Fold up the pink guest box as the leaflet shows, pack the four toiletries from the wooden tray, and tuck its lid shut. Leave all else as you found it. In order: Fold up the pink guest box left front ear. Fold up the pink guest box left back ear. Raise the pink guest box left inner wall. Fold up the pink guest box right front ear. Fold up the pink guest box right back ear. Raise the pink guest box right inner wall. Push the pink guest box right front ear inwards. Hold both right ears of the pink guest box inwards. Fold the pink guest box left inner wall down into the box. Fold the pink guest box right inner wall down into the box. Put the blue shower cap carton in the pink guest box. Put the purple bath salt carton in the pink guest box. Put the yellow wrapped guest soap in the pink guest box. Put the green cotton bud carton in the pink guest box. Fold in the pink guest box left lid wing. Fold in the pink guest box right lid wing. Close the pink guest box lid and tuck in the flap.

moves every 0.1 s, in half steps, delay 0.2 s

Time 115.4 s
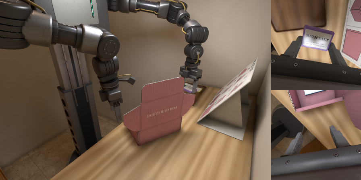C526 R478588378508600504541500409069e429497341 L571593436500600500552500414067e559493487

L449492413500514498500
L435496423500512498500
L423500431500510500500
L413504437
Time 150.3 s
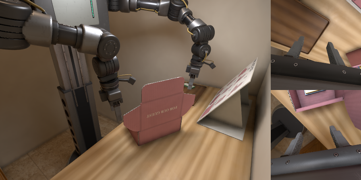C526 R478588378508600504541500409069e429497340 L580594456489599505457499410059e561489496

L539510605500532500497
L537508608500534500500
L537508608500534500500
L535512604500534498500
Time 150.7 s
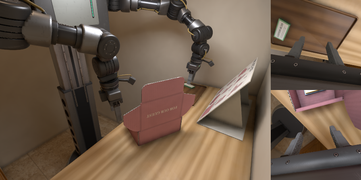C526 R478589378508600504541500409069e429497340 L588596478490599508437500422056e562488508

L533518600500534498497e495514552
L529530588500534498500
L521538574500530500500
L513528544500520500500
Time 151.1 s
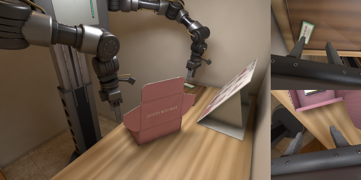C526 R478588379508600504541500409069e429497340 L595599497493599510421500439053e561490518

hold
L500500500
hold
hold
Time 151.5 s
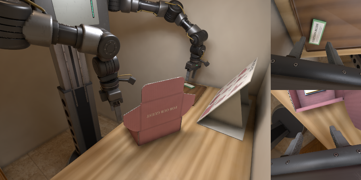C526 R478589378508600504541500409069e429497340 L597603503493599510416500446053e560492519

L498534500500500500497
L498566500
L498570500
L502550498
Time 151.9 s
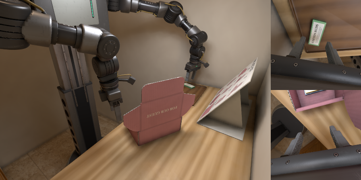C526 R478588379508600504541500409069e429497340 L596611503493599510416500446050e560497516

L502528498
L498516500
hold
hold
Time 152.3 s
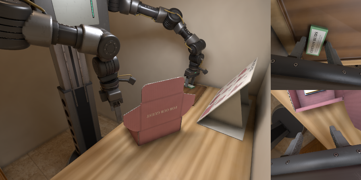C526 R478589378508600504541500409069e429497340 L596617503493599510416500446050e558504512

hold
L500500500500500500480
L500500500
L500502500
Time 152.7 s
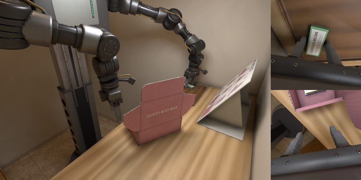C526 R478589378508600504541500409069e429497340 L596617503493599510416500446050e558504512

hold
hold
L500502500500500500492
hold
hold
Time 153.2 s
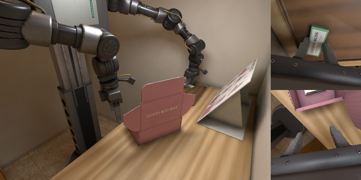C526 R478589378508600504541500409069e429497340 L596617503493599510416500446036e558504512

L500460494502494500500
L498422486502488500500
L494408470500478500500
L483426452500470500500
L475450428500460500500
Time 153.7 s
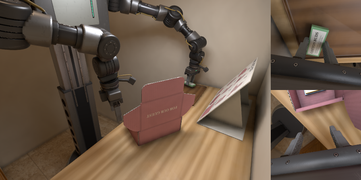C526 R478589378508600504541500409069e429497340 L596607501493599510419501442036e560495517

L469470410500454502500
L465484398500452502500
L465486392500450500500
L461488391500450500500
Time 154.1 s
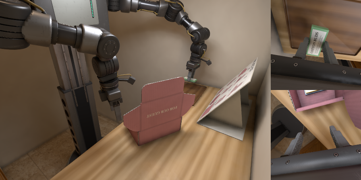C526 R478588379508600504541500409069e429497340 L591598486491599508438500421036e561492513

L459488393500450500500
L461488393500450500500
L463488392498450500500
L463490390498450500500
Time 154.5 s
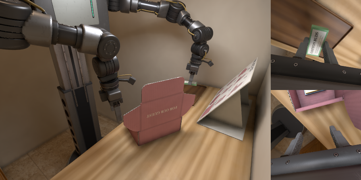C526 R478588378508600504541500409069e429497340 L583596465489599504469501405036e561494502

L463490392500450500500
L461488393500450500500
L459488393500452500500
L455490399500456500500
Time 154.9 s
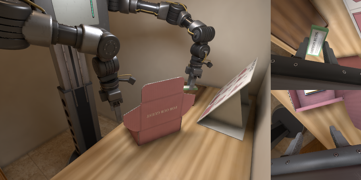C526 R478589379508600504541500409069e429497340 L575593443488599500504500400036e558497489

L447492403500462500500
L437496413500470500500
L425500421500480500500
L415504429498490500500
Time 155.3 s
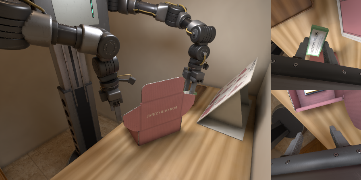C526 R478589378508600504541500409069e429497340 L565591422489599496533500406036e554499476

L407504433498496500500
L405504437e473512446
L405504437e467510438
L407506437e463508436
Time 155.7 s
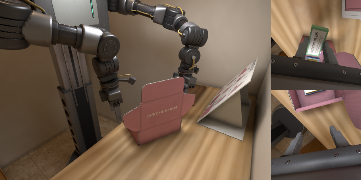C526 R478589379508600504541500409069e429497340 L545592407489599495540500408036e549503466

L413504441e461512443
L442502463
L478500486
L498500500
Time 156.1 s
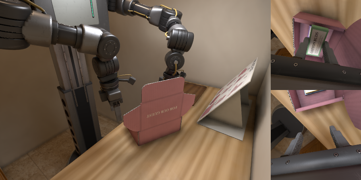C526 R478589378508600504541500409069e429497340 L529593396489599495540500408036e542505456

hold
hold
L500532500
L500566502502498500500
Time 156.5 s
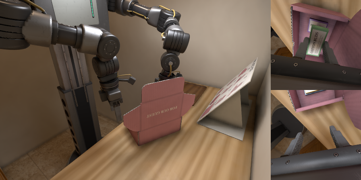C526 R478588379508600504541500409069e429497340 L528593396489599495540499408036e542505456

L500586504
L502582504500498500500
L500562502
L500540502
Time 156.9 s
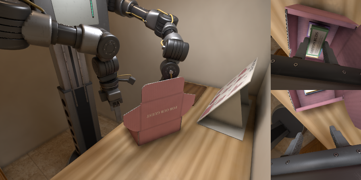C526 R478589378508600504541500409069e429497340 L528608396488599496541501409036e536513454

L500522500
L500514500500500498511
hold
hold
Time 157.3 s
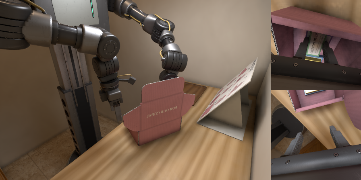C526 R478588378508600504541500409069e429497340 L528614396489599495541500409036e534516453

hold
hold
hold
L502460500
L504422502
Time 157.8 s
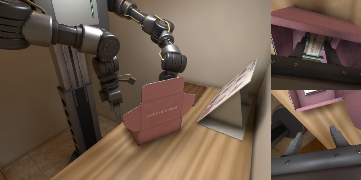C526 R478589378508600504541500409069e429497340 L528614396489599495541500409047e534516453

L508404504498500500500
L512412512498500498506
L522422520496498496500
R504500502 L534438530496498496512
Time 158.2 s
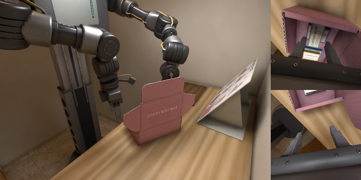C526 R478589378508600504541500409069e429497340 L529600397490599495541499409047e541508457

R530508510 L551458541494500496500e543470555
R558516521 L567472547494500494505e541474563
R572522527 L579486553494500494500e537480570
R566524525 L585494551494500494506
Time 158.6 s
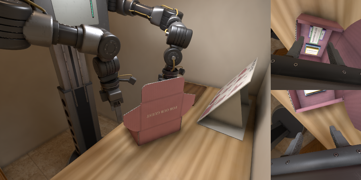C526 R482590379508600504541501409069e433498344 L537588403493599491541494409064e550502468

R542516513 L589494545492498494500
R514506504 L582496537494498492500
L552498523
L518498508498500498500
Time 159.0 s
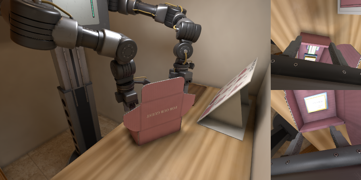C526 R493593383507600504541501409069e440500351 L556587414498599485542487410070e556499481

hold
hold
hold
R502514502 L518502468506500502500
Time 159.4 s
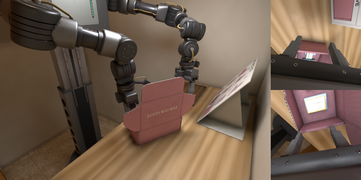C526 R492593383508600504541500409069e440500351 L559587414499599484542486410070e556499483

R500526500 L531502434510502504500
R500530498 L531500412510502504500
R500524494 L517502418510502504500
R500520500 L483498432
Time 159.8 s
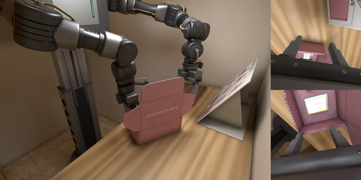C526 R493596384508600504541500409069e440503352 L563587407497599488541491409070e550498466

R500518504 L451500457
R498520504 L444502503496500496500
R498528504 L453506541492498494500
L461506557488498496500
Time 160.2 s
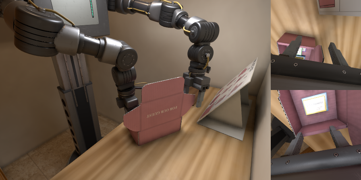C526 R493599383508600504541500409069e440504353 L558587395496600492541494409070e544498456

L459506549488500496500
L450506535490500496500
R496528502500502500500 L442506519490500496500
L442506501490500498500
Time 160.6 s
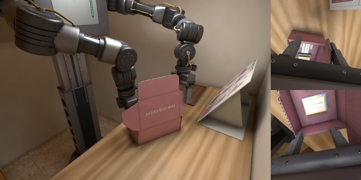C526 R493599383508600504542500409069e440504353 L549588405501599484541485410071e552503475

L446506485490500498500
L456506467490502498500
L467506454492502498500
L477504446494500498500
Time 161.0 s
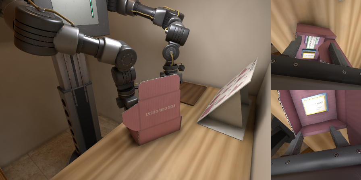C526 R493599383509600504542500409069e440504352 L538588405504597477542477412070e552507477

L487504442496500498500
L497502442
L505502448498502500500
L508502464
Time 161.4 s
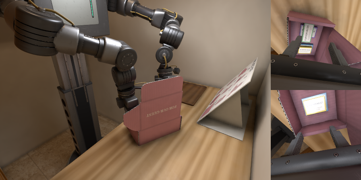C526 R493599383509600504542500409069e440504352 L533589395506596473541473413070e548508469

L506502482
hold
L500502502
L490500534504502502500
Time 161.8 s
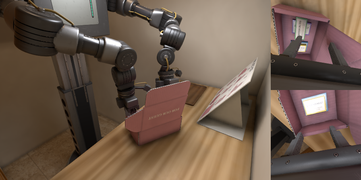C526 R493599383509600504541500409069e440504352 L534589390506596472541472413070e546508466

L483500570506502504500
L481500590508502506500
L489502590508500510500
L507502574506502518500
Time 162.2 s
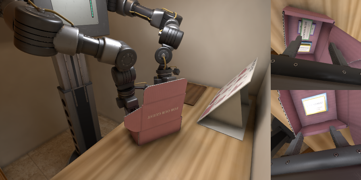C526 R493599383509600504541500409069e440504352 L531589399504597474541475412070e550508474

L525506560506502524500
L542508537504504530500
L552508517504504534500
L552510493502504536500
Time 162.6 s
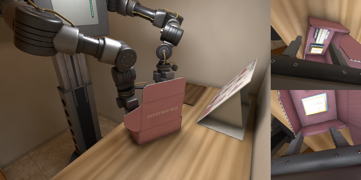C526 R493599383509600504541500409069e440504352 L532589414492597479542484411070e554508486

L542514471502504534500
L523520450502504530500
L507522442502504524500
L499518458500502514500
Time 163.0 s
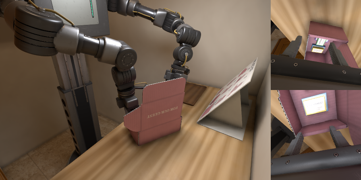C526 R493599383509600504541500409069e440504352 L541591410466592481542497409070e552507478

hold
L506504496500500500500
hold
hold
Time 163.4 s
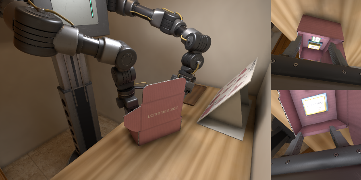C526 R493599383509600504541500409069e440504352 L541593405460590482541500409070e549508470

hold
hold
hold
L506506498
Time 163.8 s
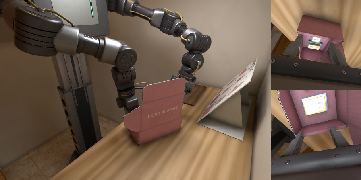C526 R493599383509600504541500409069e440504352 L541593405460590482541500409070e548508470

L506506496
hold
hold
hold
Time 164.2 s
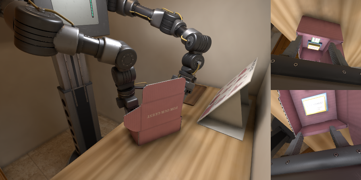C526 R493599383509600504541500409069e440504352 L541594405460590482541500409070e548508469

L504516498
L502528498
L502532498500502502500
L504524498
R498516502 L504520498
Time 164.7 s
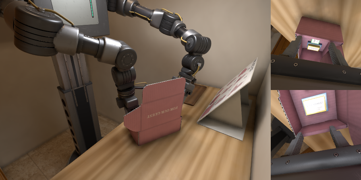C526 R493599383509600504541500409069e440504352 L541597405460590482540500409070e547509467

R496504502 L502520498
R498490504 L502522498
R494476500498500500500 L502528500
R466462484492502498500
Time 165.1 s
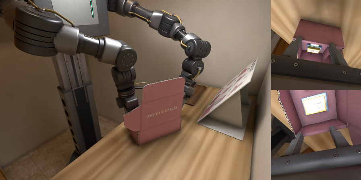C526 R492599383508600504541500409069e440504352 L542599405459589482540499408069e546510467

R434460465488502496500e457468447
R431464437488502498500e445464439
R451468413e443462443 L502528500504500496500
R485478406
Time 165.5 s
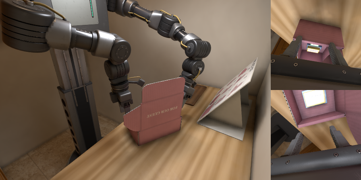C526 R483591380511599497540493409069e433498343 L542599405458589481540499408069e545511466

R515488416504500504500
R551496453
R570502497
R549506539496500500500
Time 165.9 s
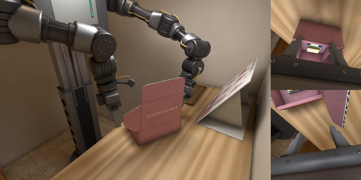C526 R480587363509600497539493408069e427494338 L541599405459589482540499408069e545510466

R513508562490500496500
R493508568490500494500 L500528500
R495508564490502496500
R513508560490502496500e547498541
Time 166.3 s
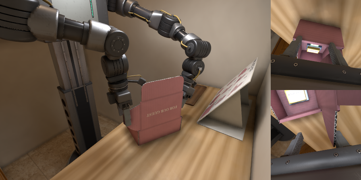C526 R487587373511599492539488409070e435496344 L542599405459589481540499408069e545510466

R527506558488500496500e559480551
R543504545490500494500e557482555
R550504531490500496500 L500528500
R558506511492500496500
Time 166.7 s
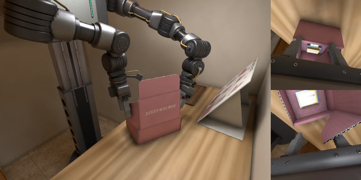C526 R489588383514598485538481409070e445494354 L542599405459589482539499408069e545510466

R560506495492500496500
R558506479494500496500
R554504473496500498500
R548504463
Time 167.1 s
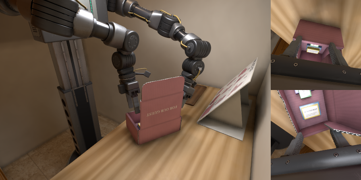C526 R499588386516596479536474410069e451494362 L542599405459589482539499408069e545510465

R539504461498498498500
R526504472
hold
R508502494500500500500
